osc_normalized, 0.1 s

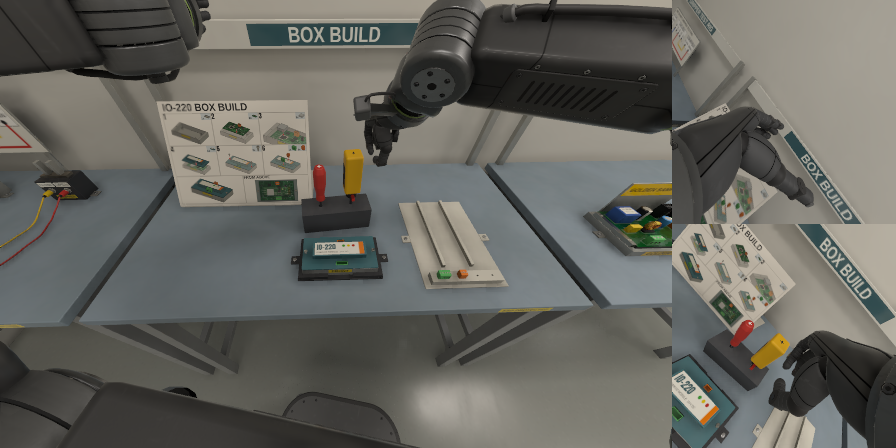R 507 6 271, 2 1 -100, 92 38 2, 7, tips 15 25 91, 15 54 92, 5 36 62, -8 34 56, -18 33 50. L 544 245 483, 93 -37 -1, -37 -93 4, 81, tips 13 10 103, 18 -89 104, 3 -89 105, -11 -90 102, -24 -88 86. Base. Camera 131 14 497, 66 11 -74, 17 -99 0

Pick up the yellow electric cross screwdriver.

[0.122, 0.055, 0.004, -0.002, 0.008, -0.017, 0.81, 0.000, 0.000, 0.000, 0.000, 0.000, 0.000, 0.000, 0.000, 0.000, 0.000, 0.000, 0.000, 0.000, 0.000, 0.000, 0.000, 0.002, 0.000, 0.000, 0.000, 0.000, -1.00, 0.000, 0.000, 0.000, 0.000, 0.000, 0.000, 0.000, 0.000, 0.000, 0.000, 0.000, 0.000, 0.000, 0.000, 0.000, 0.000, 0.000, 0.000]
